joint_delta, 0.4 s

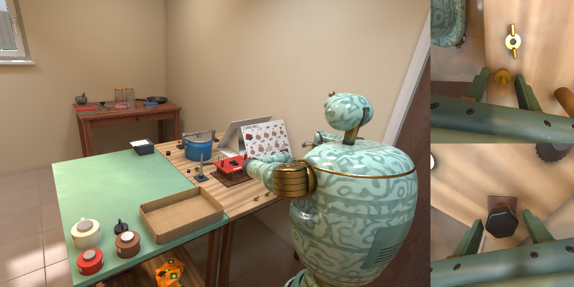R joints 86 42 -86 40 -120 93 -91, 605 -471 53, 0 0 -100, 87 -50 0, 67. L joints 78 -5 -91 67 100 -100 14, 477 -77 14, 0 1 -100, 100 0 0, 45. Torso joints 283. Base. Camera -428 758 782, 83 -40 -39, -41 -91 6

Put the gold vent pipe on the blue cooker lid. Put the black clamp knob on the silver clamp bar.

R501500499501500502500471 L501500501499501499499456 B500500500
